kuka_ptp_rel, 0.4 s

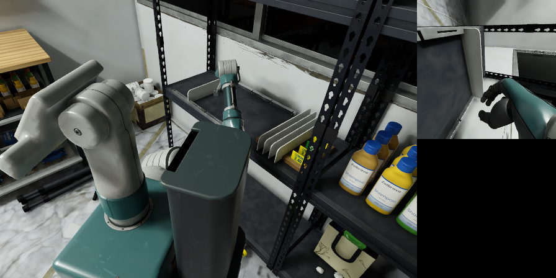R joints -33 56 91 74 31 -64 -58, 87 -897 791, -38 -69 -61, 88 -47 -2, 16, tips 15 31 125, 24 62 126, 7 62 125, -10 40 66, -21 39 60. Torso joints 410. Base. Camera -159 205 1360, 23 -73 -64, -95 -32 1

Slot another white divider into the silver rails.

PTP_REL {A1 -5.23, A2 -10.67, A3 13.79, A4 13.30, A5 6.64, A6 -9.43, A7 -9.64}
GRIP(15.8)
